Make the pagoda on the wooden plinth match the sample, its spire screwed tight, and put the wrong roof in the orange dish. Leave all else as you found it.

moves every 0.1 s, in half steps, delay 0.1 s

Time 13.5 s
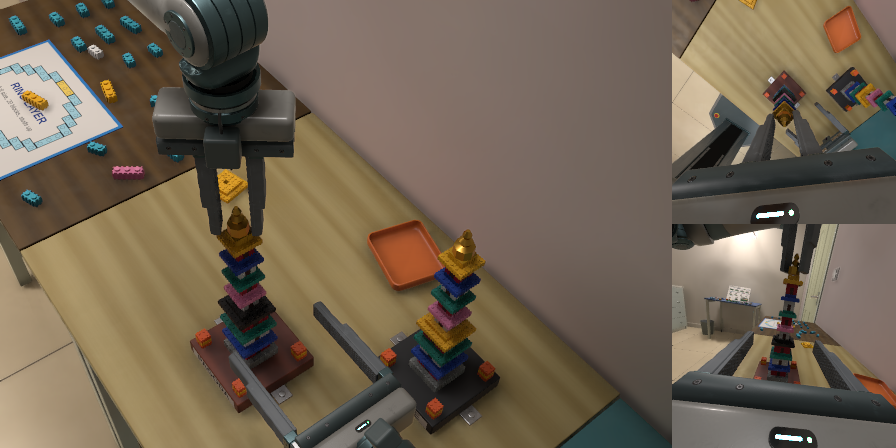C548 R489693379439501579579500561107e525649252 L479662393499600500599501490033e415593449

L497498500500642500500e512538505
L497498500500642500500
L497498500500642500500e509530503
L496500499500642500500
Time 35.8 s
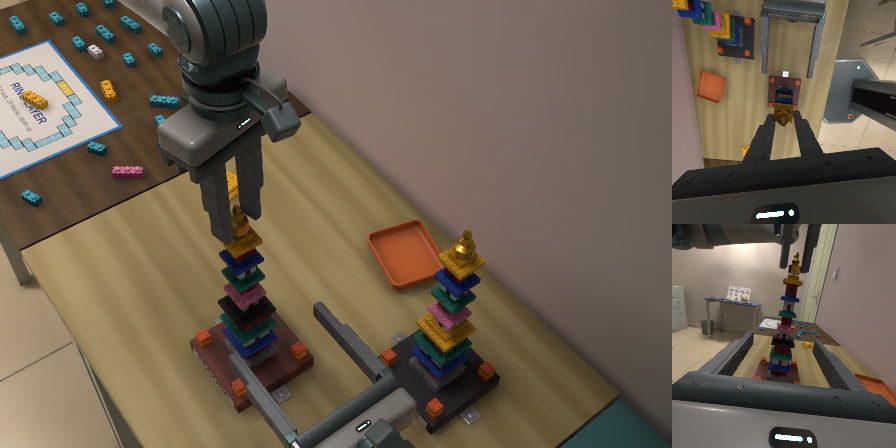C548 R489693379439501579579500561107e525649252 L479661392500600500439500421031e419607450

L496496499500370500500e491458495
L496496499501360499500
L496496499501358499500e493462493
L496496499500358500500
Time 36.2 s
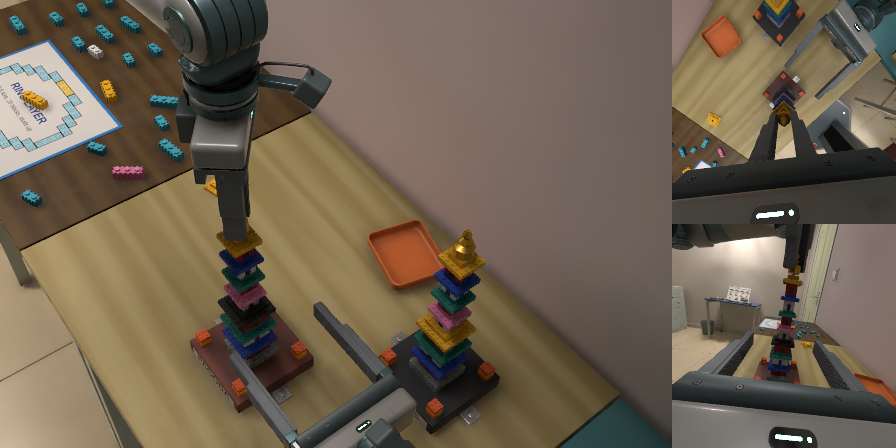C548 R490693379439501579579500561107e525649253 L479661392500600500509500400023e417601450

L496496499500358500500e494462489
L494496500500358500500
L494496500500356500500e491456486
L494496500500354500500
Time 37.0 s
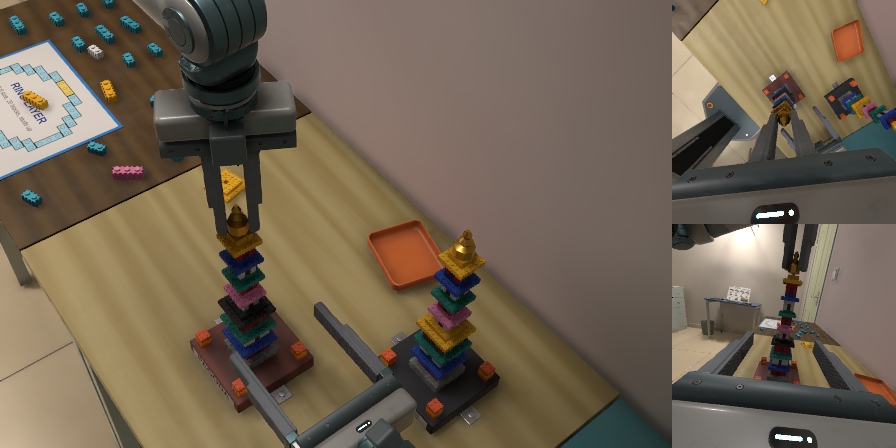C548 R490693379439501579579500561107e525649252 L479661392500600500596500526023e413586447

L494494500500350500500e493450472
L494494500499350501500e492448468
L494494500499350501500
L494494500500352500500e493446461
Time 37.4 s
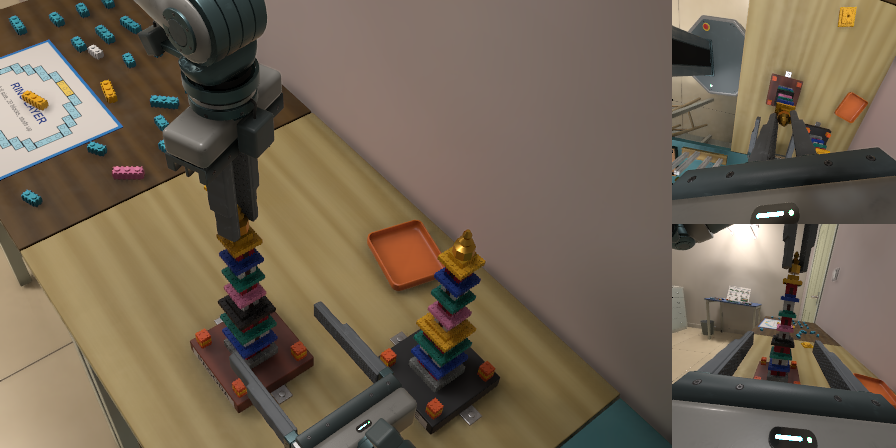C548 R490693379439501579579500561107e525649253 L480661392501600500539500592023e411578443

L494494500499352501500
L493494499499352501500e494444451
L493494499499350501500
L493492499500350500500e493444439
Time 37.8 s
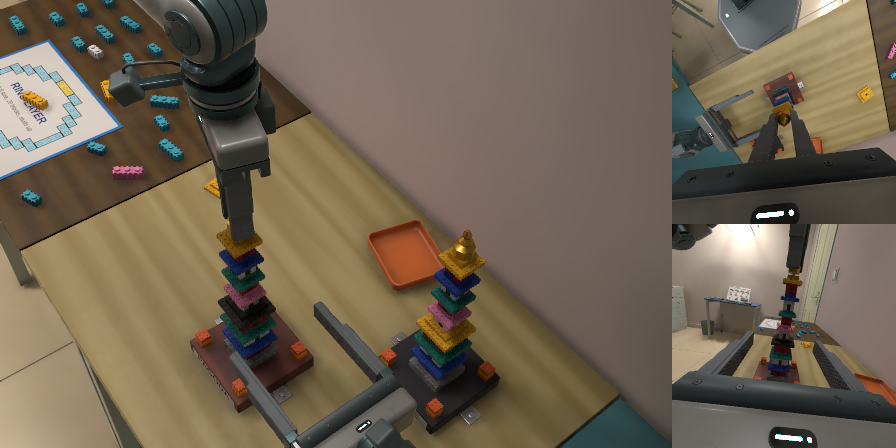C548 R490693379439501579579500561107e525649253 L480660393501600500453500588023e410568436

L493492499500350500500e496448436
L493492499500352500500e496448431
L493492499500352500500e499450425
L494492497500352500500e500454421
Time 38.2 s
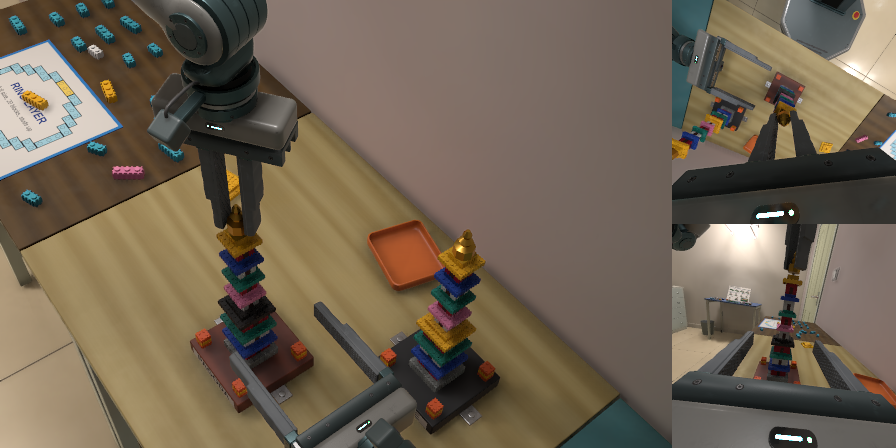C548 R490693379439501579579500561107e525649253 L479660393500600500402500518023e408558425

L496492499500382500500e502466433
L496492499500430500500
hold
hold
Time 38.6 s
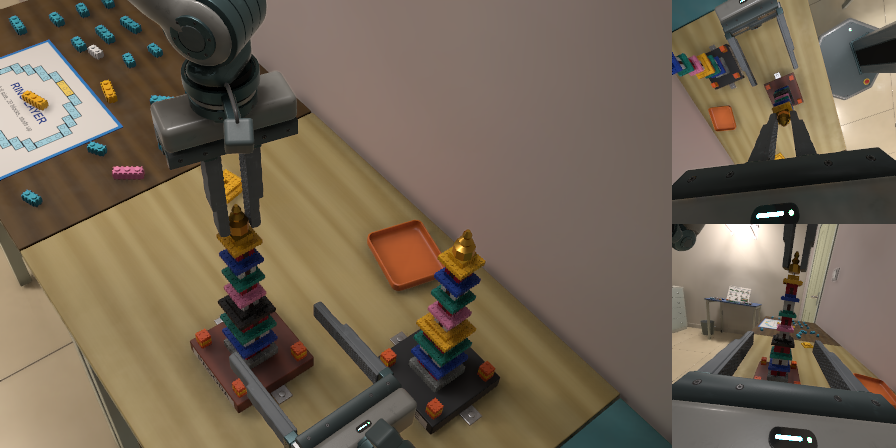C548 R490693379439500579579500561107e525649253 L479660393500600500410500456023e407551414

hold
L496498499500500500500
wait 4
L497498500
hold
hold
hold
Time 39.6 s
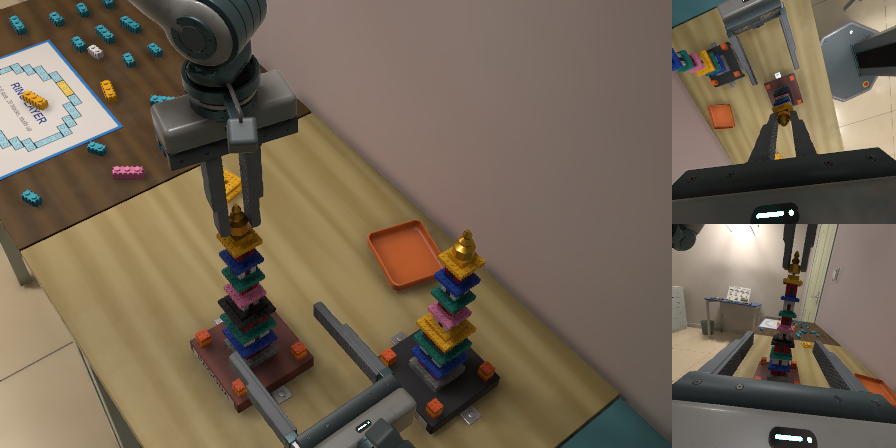C548 R489693379439501579579500561107e525649253 L479660393500600500411500455023e407551414

L494496497500550500510e508542568
L496494499500598500500
L496494502500634500500
L497498506500640500500
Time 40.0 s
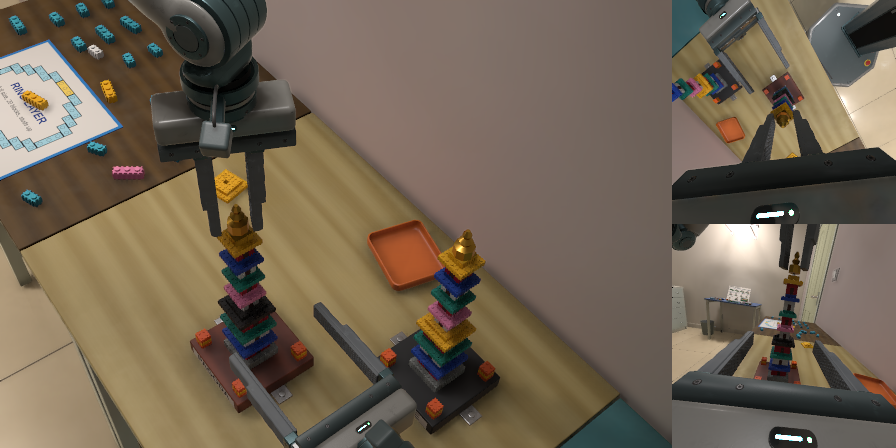C548 R490693378439501579579500561107e525649253 L479660392500600500401500489033e408556422

L497498500500642500500
L497500497500644500500e513564556
L497500497500644500500
L497500500500644500500e514558541
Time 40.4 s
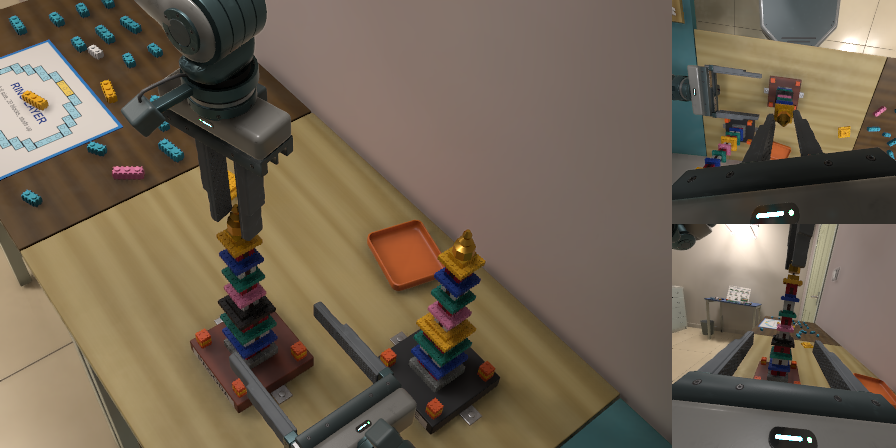C548 R489693379439501579579500561107e525649253 L479660392500600500427500568033e409567435

L497500500500644500500
L497500500500644500500e515556533
L497502500500644500500
L497500500500636500500e514550524
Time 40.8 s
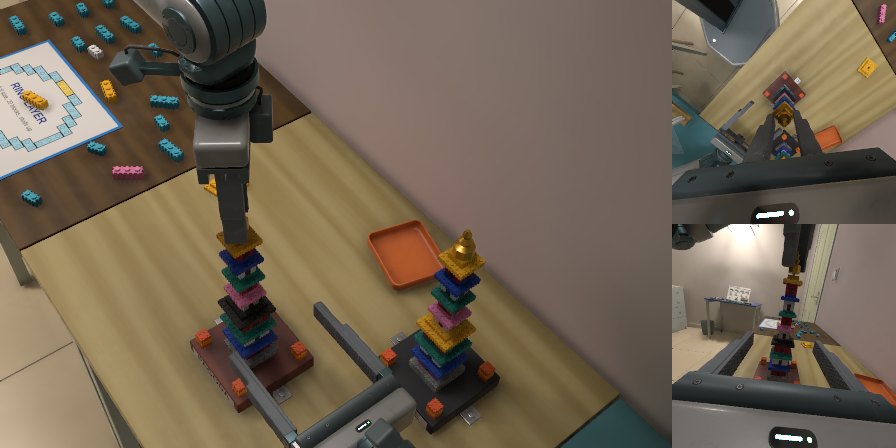C548 R489693379439501579579500561107e525649253 L479660392500600500505500600033e411577442

L497500500500596500500
L497498500500550500500
hold
hold
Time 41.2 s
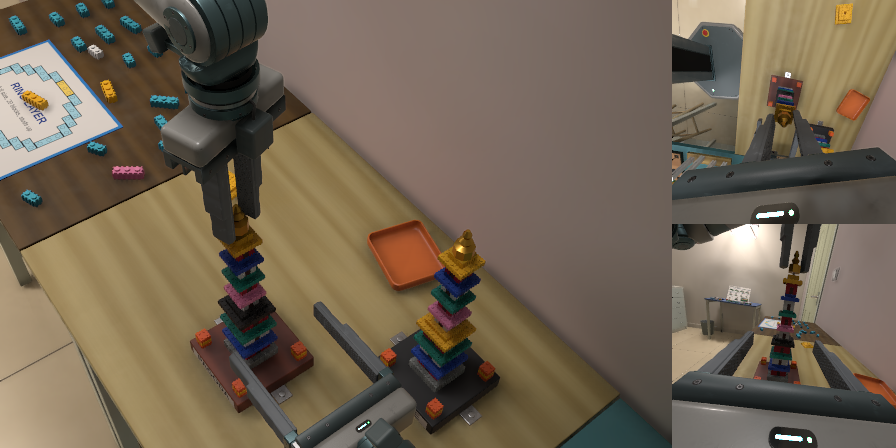C548 R489693379439501579579500561107e525649253 L479661393500600500555500584033e413583445

hold
L497498500500452500479
L497498500500404500500e495468482
L496496499500366500500
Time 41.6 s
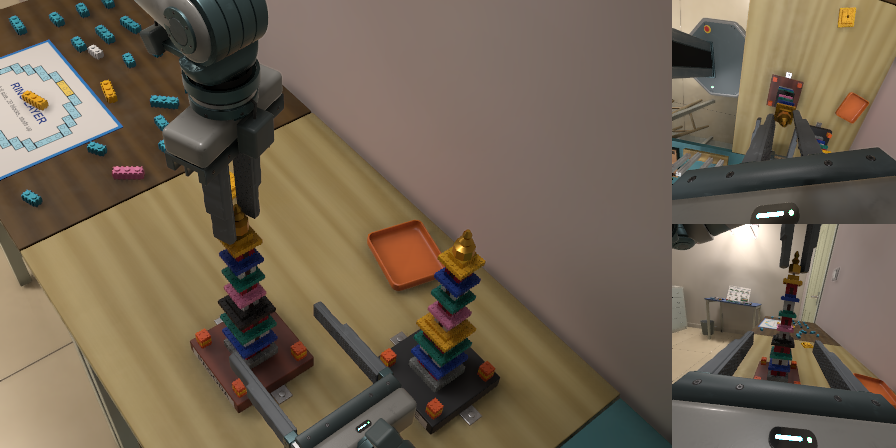C548 R489693379439501579579500561107e525649253 L479661392500600500543501590033e413583445

L496496499501358499500e492448468
L496496499500356500500
L496494499500356500500e491446459
L496494499500354500500
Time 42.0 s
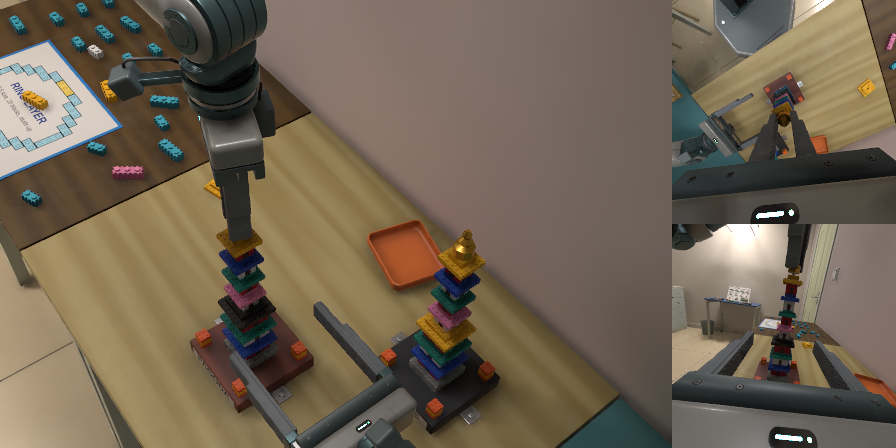C548 R490693379439501579579500561107e525649253 L479660392500600499461501592023e411574440

L496494499500354500500e492442449
L494494500500356500500
L494492500500356500500e495446441
L496494502501356501500e496448434
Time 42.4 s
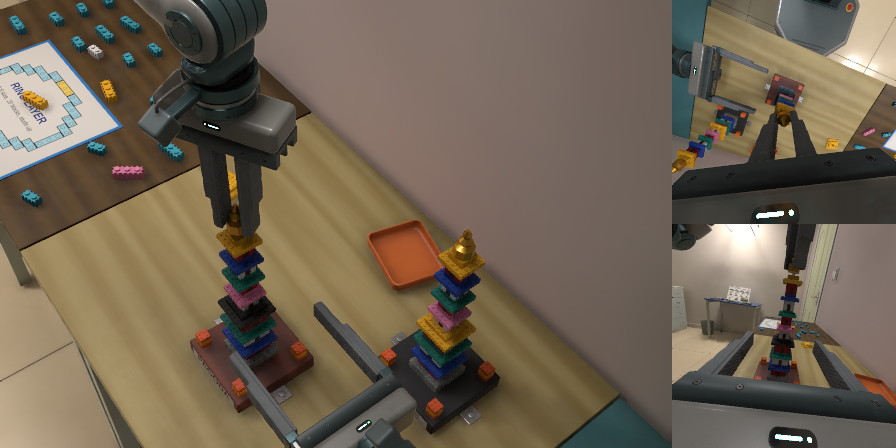C548 R490693379439501579579500561107e525648253 L479660392500600500404500529023e409564433

L496496502500362500500
L497496500500404500500
L497498500501450499500
hold
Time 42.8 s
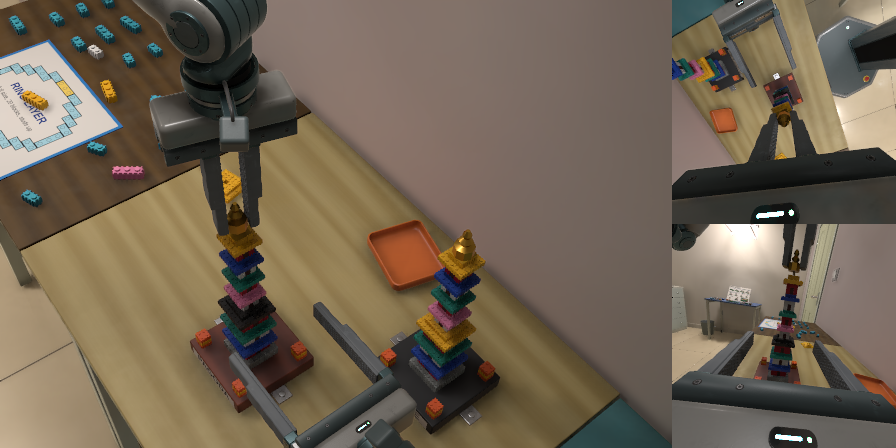C548 R489693378439500579579500561107e525649253 L479660392500600500409500458023e408556422

hold
hold
L496492499
L496484499e501508514
L494474503e497512524
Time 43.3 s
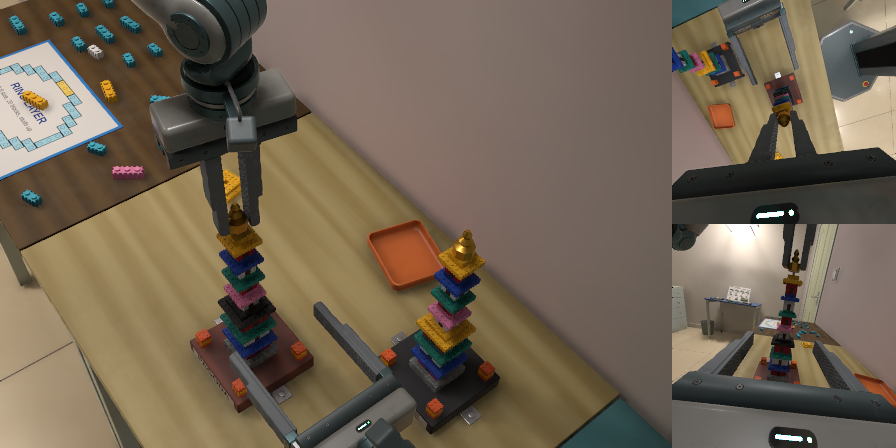C548 R489693379439501579579500561107e525649253 L479660392500600501411500455023e408555421

L492468509
L484474523500498500500
L472490536500496500500
L457516558500494500500
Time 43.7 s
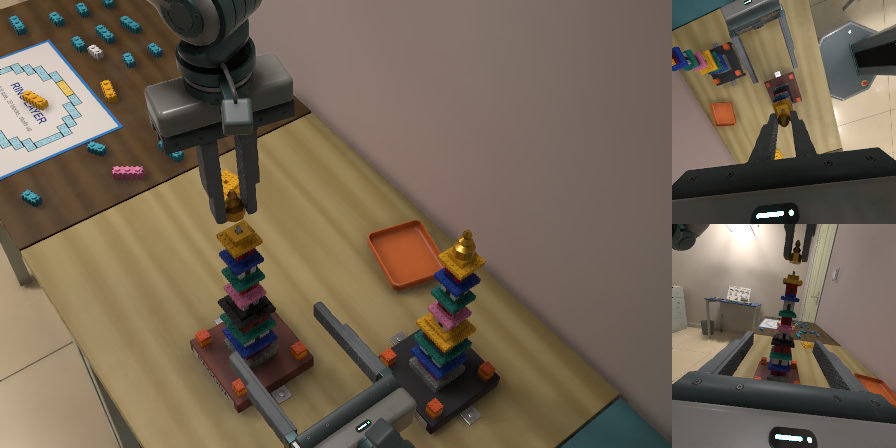C548 R489693379439501579579500561107e525649253 L478655394500600501411500455023e405555425

R496498502 L446540576500492500500
R493498505 L447562587500490500500e468518558
R490498510 L454574585500490500500e479526555
R484498518 L473586576500490500500e502538545
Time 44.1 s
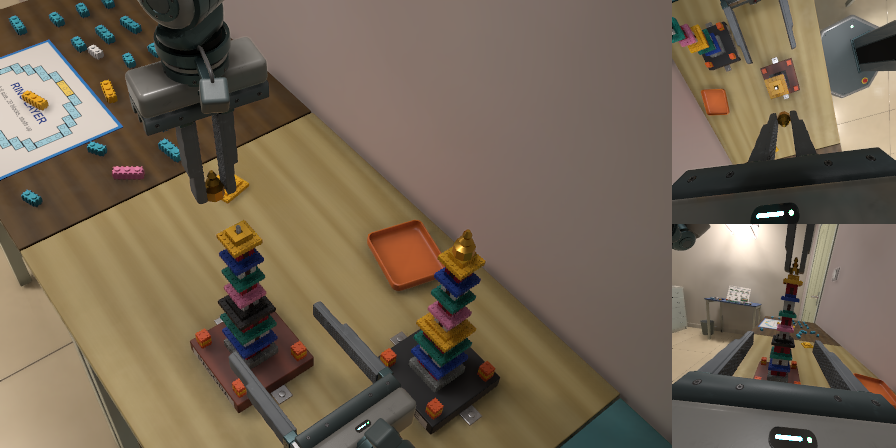C548 R489693379439501579579500561107e525649253 L471661406500600500413500451023e399556433

R477498528 L495596567500490500500e523550537
R469498537 L518606557500490500500
R463496545 L536614550500490500500
R458496548 L544618546501490499500
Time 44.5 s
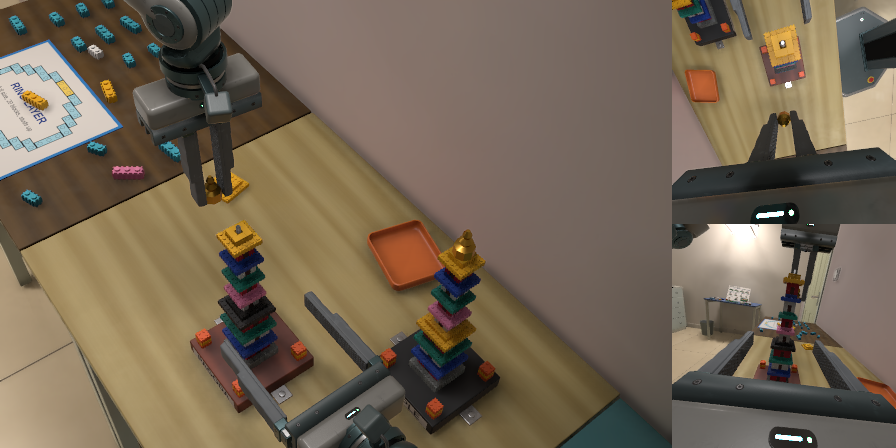C548 R486693383439501579579500561107e526650256 L469677418500600500416500446023e401564441

R458496548 L547618544501490499500e567590510
R462498544500500500500 L547618544501490499500e559602519
R467498538 L545616539501490499500e552614526
R476498526 L540614537501490499500e539622534
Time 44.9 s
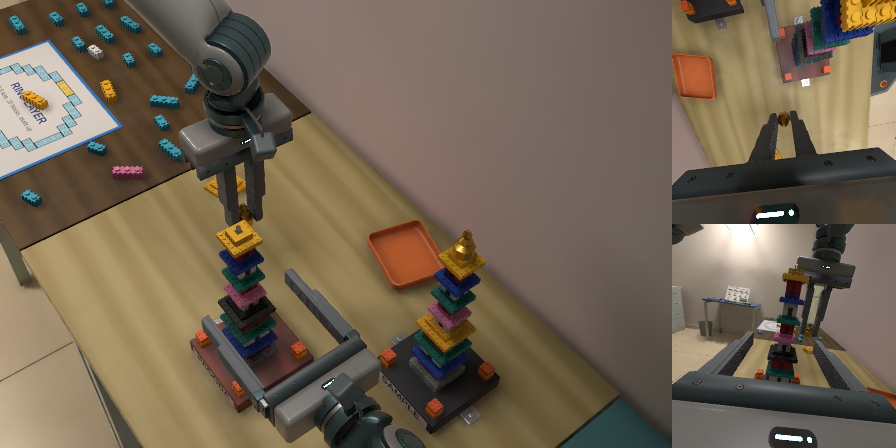C548 R479692392439500579579500561107e528654263 L477698426499600500419499441023e411579444

R482498519 L532610530e532620530
L521598519501496499500e524608525
R494496503 L510582510e514596524
L504560504501498499500
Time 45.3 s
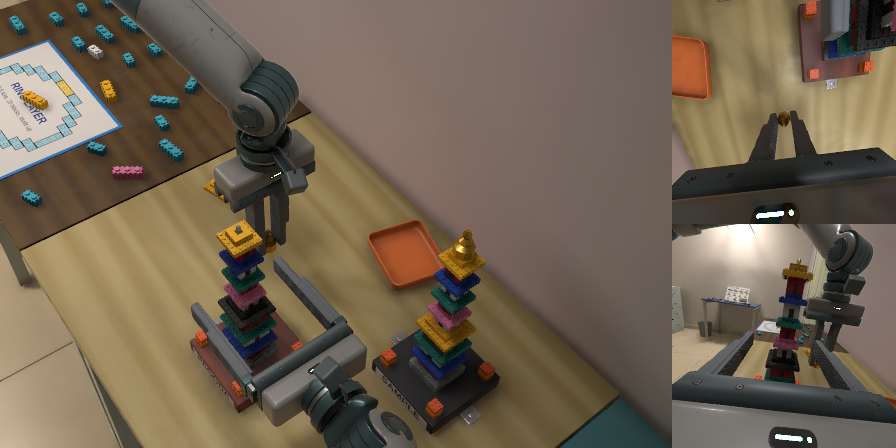C548 R476693396438500579579500562107e528656266 L483718432499600500422499437023e418600449

L500542503
R497498500 L499524501
L497512500
hold
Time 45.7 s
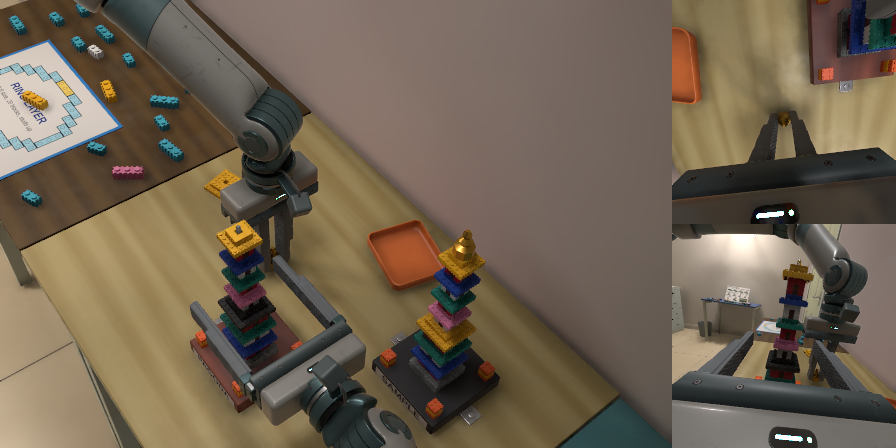C548 R476692396439500579579500561107e528656266 L484727432499600500423500437023e419609451

L497500500
hold
hold
L499498499499500499527
hold
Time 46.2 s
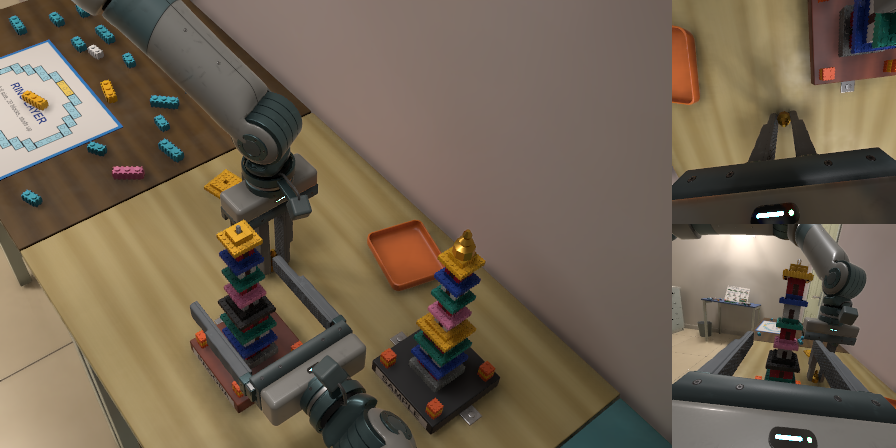C548 R476692396439500579579500561107e528656266 L484728432499600500423500437023e419609451

hold
hold
L497492500
L497480500
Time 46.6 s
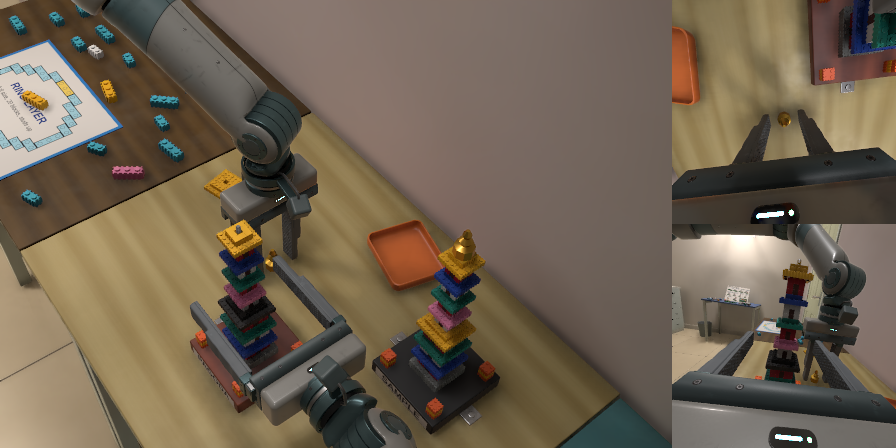C548 R476692396439500579579500561107e528656266 L484728432500600500423500437050e419609452

L496460499
L496438496500500497500
L491422489494500495503
R497498500 L485414481488500489500e453452527
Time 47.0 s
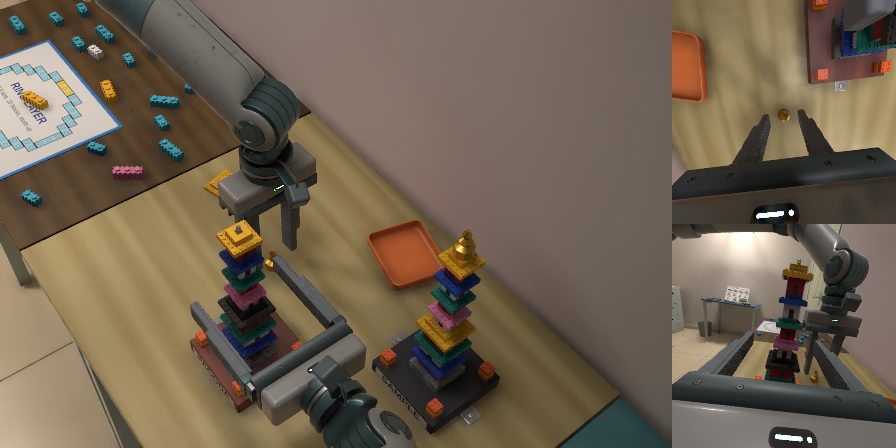C548 R476692396438500579579500562107e528656266 L484721432501600500423500437051e417605452

L478418471480502484500e434456542
L472424463472502477500
L467434456466502474504
L466438452465502473500
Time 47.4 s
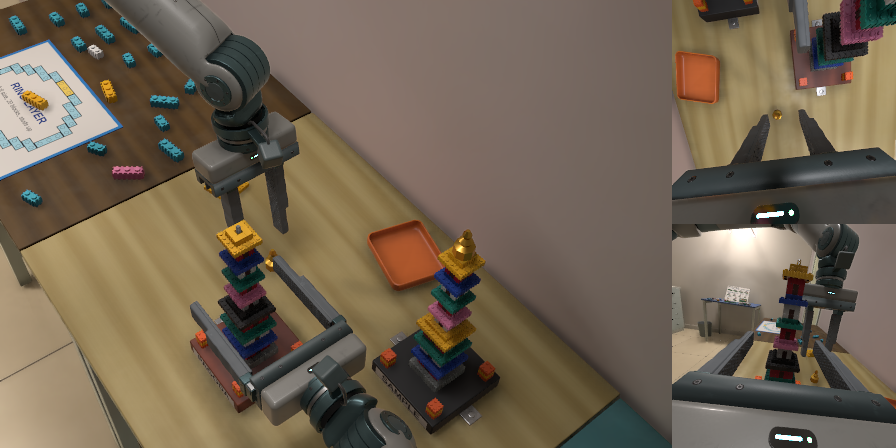C548 R476692396438500579579500562107e528656266 L481707426511599488422501437057e406597458

L466440449464502472500
L464438448464502472500
L464438448461502472505
L463438449461502472500
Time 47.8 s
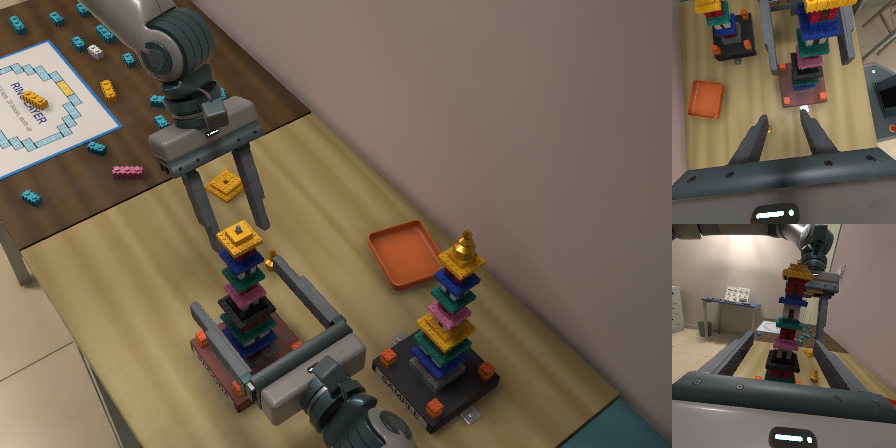C548 R476692396439500579579500561107e528656266 L475697418527591467422501438062e389597470

L464442453464502474500e410548547
L467446459468502476500e422548537
L475456466474502481500e439540528
L481468474481500485500e453540522
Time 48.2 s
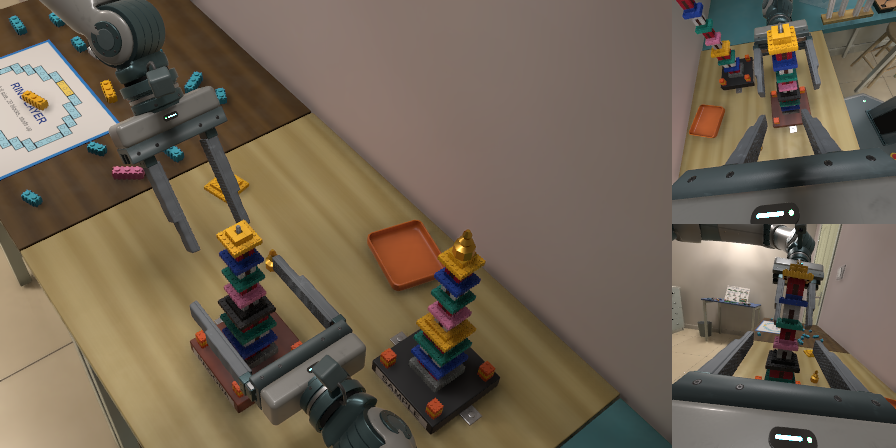C548 R476692396439500579579500561107e528656266 L469687410540577450421500439062e373604478

L488480483488500492503
L493490490
hold
hold
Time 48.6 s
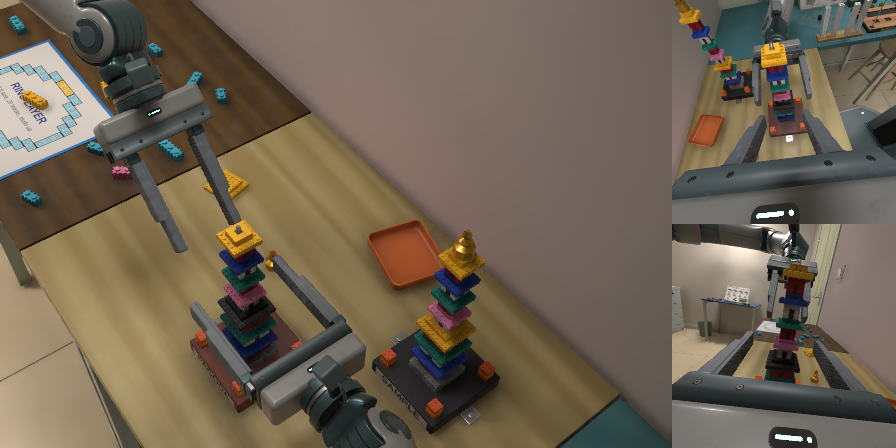C548 R476692396439500579579500561107e528656266 L468684407543571445421500438065e366608481

hold
L497498500
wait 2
L503498494
R499500499 L509500484
R499500499500498500500 L520500470
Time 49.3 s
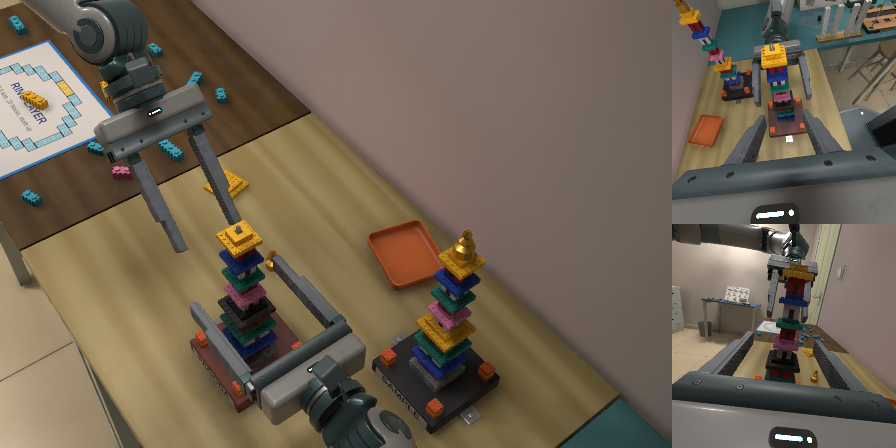C548 R476692396439500579579500561107e528656266 L468684407543571444421500439065e366608481

R501500499 L530502456
L539502446
L543504442
L540508445
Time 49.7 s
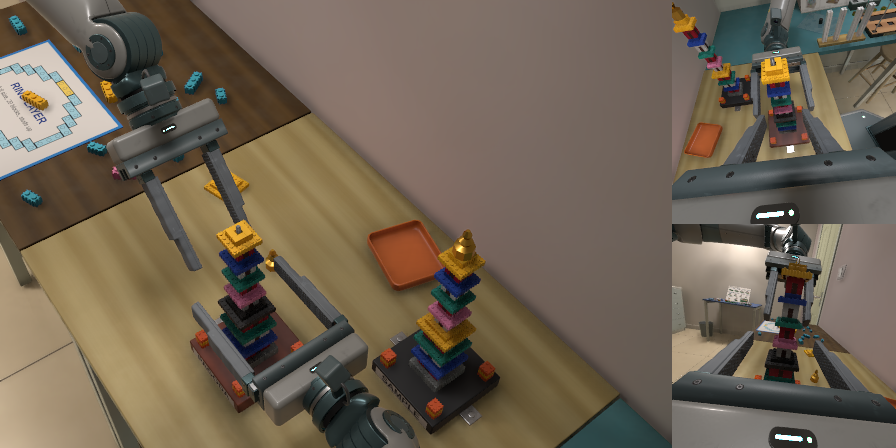C548 R477693396438500578578500562107e528656266 L474684399543571444421500439065e374606478

L532514454
L521516468
L512516481
L505512491
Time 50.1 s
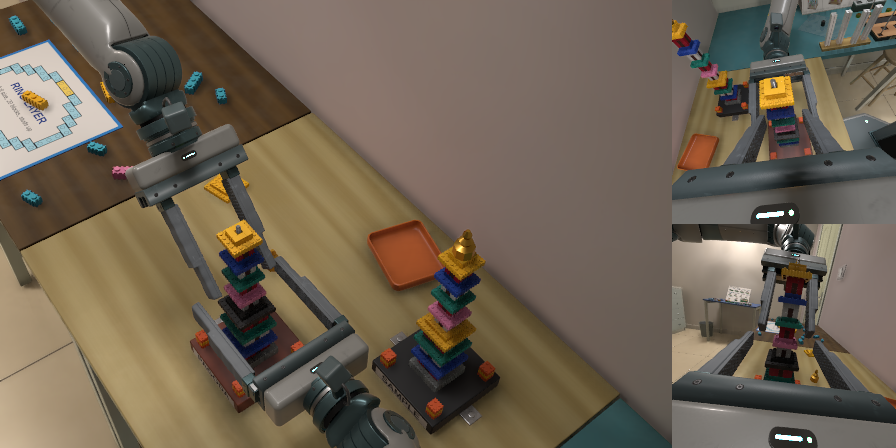C548 R477693395438500578578500562107e528656267 L480687392543571444421500439065e385604473

L500508494e513506495
Le504500498
hold
hold
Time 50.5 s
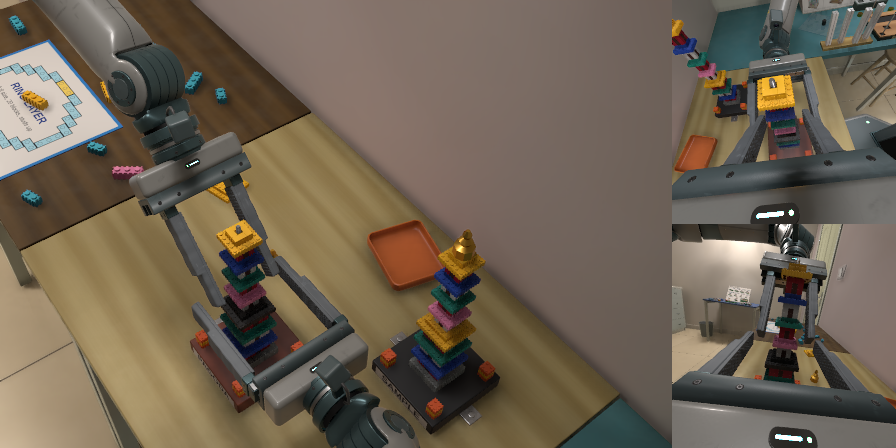C548 R477693395438500578578500562107e528655267 L480688391543571444421500439065e388604472

L497498500500500500464
hold
hold
hold
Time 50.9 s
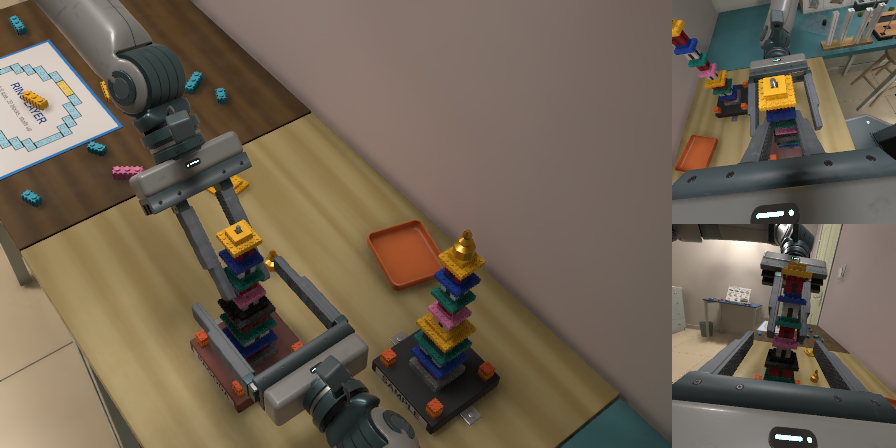C548 R477693395438500578578500562107e528656266 L480688391543571445421500438036e388604472

hold
L496492499
L496486499500500500490
L497480497
L497480497
L497484497
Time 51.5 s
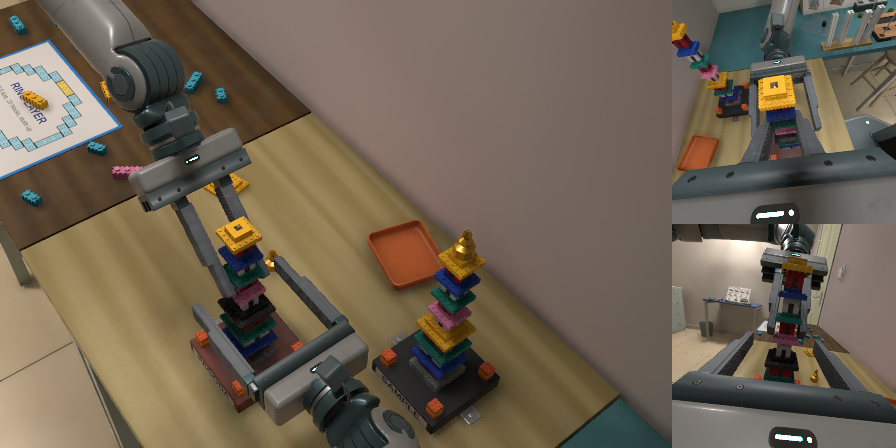C548 R477693396438500578578500562107e528656266 L480686391543571445421500438036e387603472

hold
hold
L496498499
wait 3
R497500500500500500460
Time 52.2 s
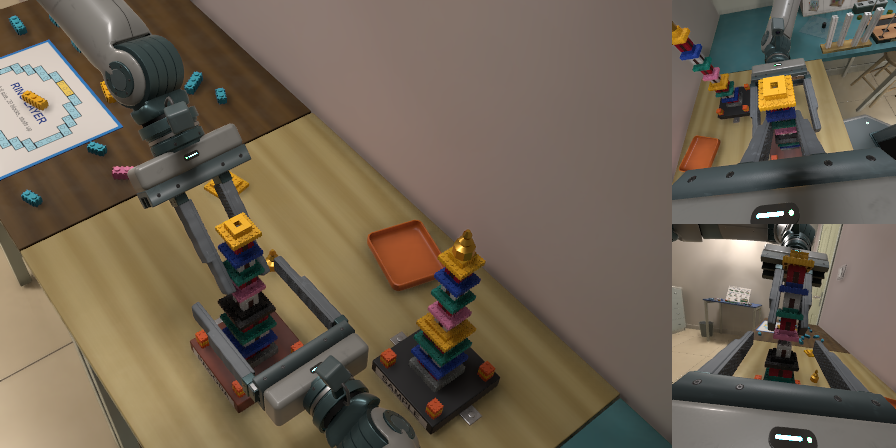C548 R477693395438500578578500562107e528656266 L480685391543571445421500438036e387602472

R497498500500500500460
R497498500500500500460
R497498500500500500460
R497498500500500500460
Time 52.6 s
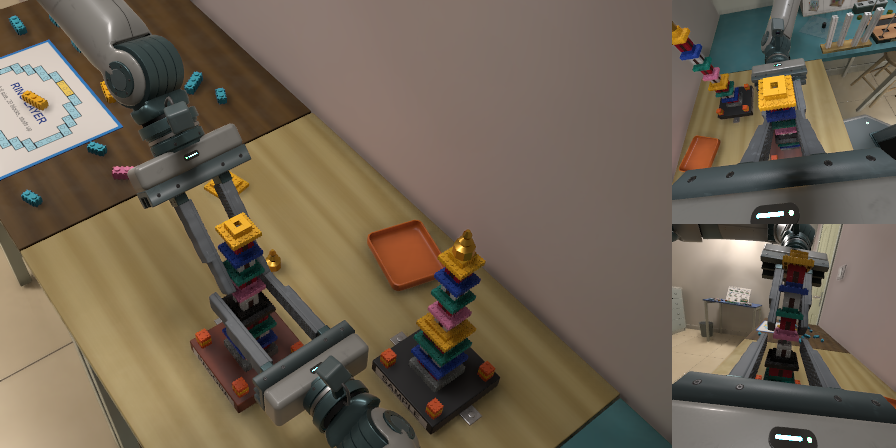C548 R477693396438500578578500562044e528656266 L480685391543571445421500438036e387602472

R497498500500500500483
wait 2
L496500499
L496504499
L496506499500502500525
hold
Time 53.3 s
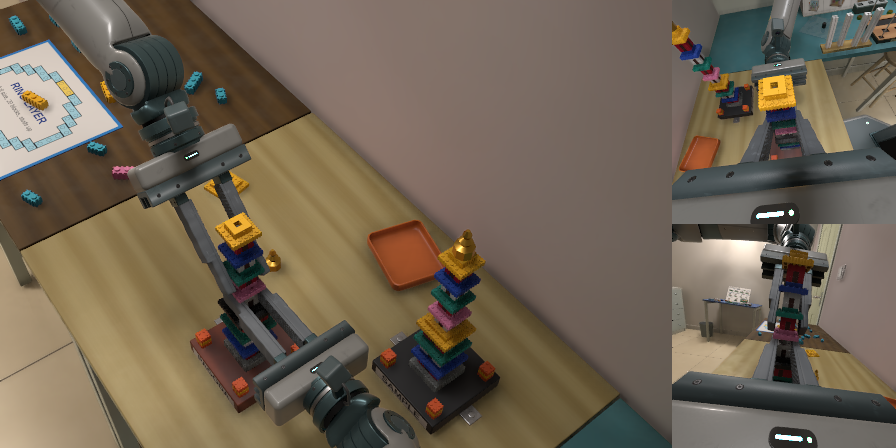C548 R477693396438500578578500562022e528656267 L480685391543571445421500438036e387602472

hold
hold
hold
hold
L496496502
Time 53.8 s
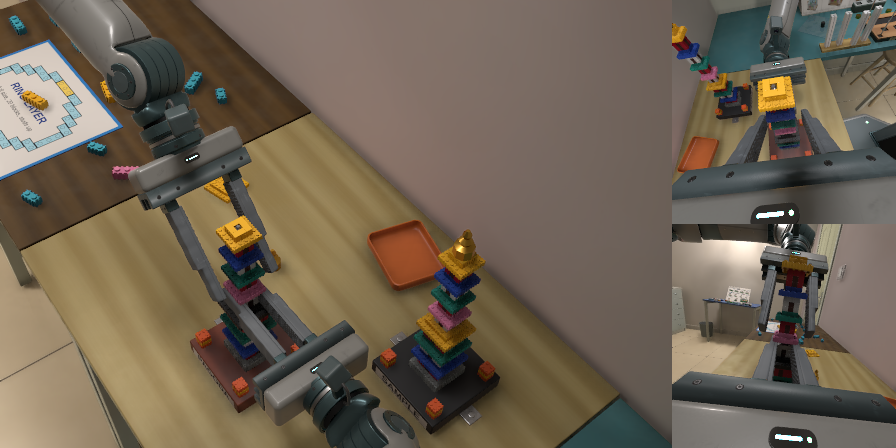C548 R477693396438500578578500562022e528656267 L480686391543571444421500439061e387604472

L493492505499500499503
L488488513
L480486522500500500508
L472484534
